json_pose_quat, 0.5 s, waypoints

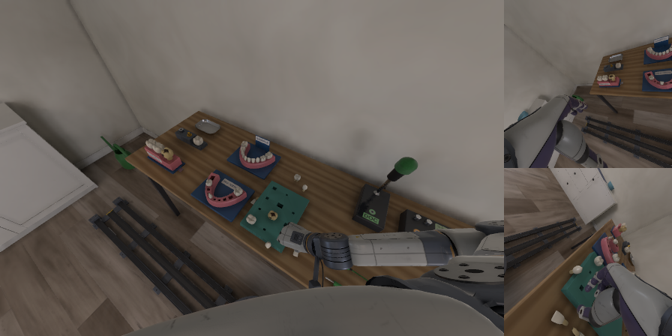R 307 -187 76, 21 -16 -96, 60 80 0, 15, tips 15 26 125, 16 68 125, 7 43 74, -10 40 66, -21 39 60. L 372 457 498, 0 0 -100, -100 0 0, 96, tips 15 12 123, 21 -106 124, 4 -106 125, -13 -107 122, -28 -104 102. Base. Head -11 50. Camera 126 -15 744, 64 -12 -76, -19 -98 0
{"right": {"position": [0.307, -0.187, 0.076], "rotation": [0.126, 0.312, 0.941, -0.044], "gripper": 0.015, "thumb": [0.015, 0.026, 0.125], "index": [0.016, 0.068, 0.125], "middle": [0.007, 0.043, 0.074], "ring": [-0.010, 0.040, 0.066], "little": [-0.021, 0.039, 0.060]}, "left": {"position": [0.372, 0.457, 0.498], "rotation": [0.000, 0.707, -0.708, 0.001], "gripper": 0.096, "thumb": [0.015, 0.012, 0.123], "index": [0.021, -0.106, 0.124], "middle": [0.004, -0.106, 0.125], "ring": [-0.013, -0.107, 0.122], "little": [-0.028, -0.104, 0.102]}, "base": [0.000, 0.000, 0.000], "head": [-0.193, 0.867]}

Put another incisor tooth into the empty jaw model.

{"right": {"position": [0.272, -0.221, 0.067], "rotation": [0.197, 0.279, 0.938, -0.060], "index": [0.015, 0.068, 0.125], "middle": [0.006, 0.043, 0.074]}, "left": {"rotation": [0.000, 0.707, -0.708, 0.000]}, "base": [0.000, 0.000, 0.001], "head": [-0.192, 0.866]}
